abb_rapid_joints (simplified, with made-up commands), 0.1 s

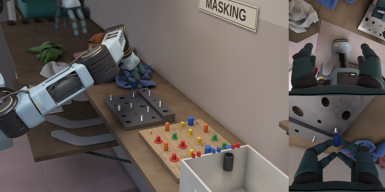R joints 118 23 -111 75 -79 68 130, 632 -98 82, 43 8 -90, -17 99 0, 13, tips 19 -15 131, 19 15 131, -19 8 129, -19 -8 129. L joints 148 5 -134 51 -27 106 -59, 486 104 271, 0 0 -100, 0 -100 0, 112, tips 19 66 131, 19 -66 131, -19 -66 131, -19 66 131. Torso joints 473. Base. Camera -342 -1242 667, 61 68 -40, 75 -67 0
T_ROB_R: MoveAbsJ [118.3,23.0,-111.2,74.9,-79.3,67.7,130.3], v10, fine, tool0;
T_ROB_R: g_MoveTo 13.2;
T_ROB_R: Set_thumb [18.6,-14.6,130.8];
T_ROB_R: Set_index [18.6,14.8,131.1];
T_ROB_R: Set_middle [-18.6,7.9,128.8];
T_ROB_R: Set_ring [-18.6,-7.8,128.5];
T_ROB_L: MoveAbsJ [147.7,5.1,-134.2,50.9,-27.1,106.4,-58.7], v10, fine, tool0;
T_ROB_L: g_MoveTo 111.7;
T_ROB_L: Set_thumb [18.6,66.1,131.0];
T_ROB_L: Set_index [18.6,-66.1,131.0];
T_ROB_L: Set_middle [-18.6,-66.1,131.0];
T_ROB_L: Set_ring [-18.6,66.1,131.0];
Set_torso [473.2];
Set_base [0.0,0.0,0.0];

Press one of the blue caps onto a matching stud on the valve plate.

T_ROB_R: g_MoveTo 0.0;
T_ROB_R: Set_thumb [18.6,-10.7,129.4];
T_ROB_R: Set_index [18.6,7.2,128.6];
T_ROB_R: Set_middle [-18.6,8.0,128.9];
T_ROB_R: Set_ring [-18.6,-7.8,128.9];
Set_base [0.0,0.2,0.0];
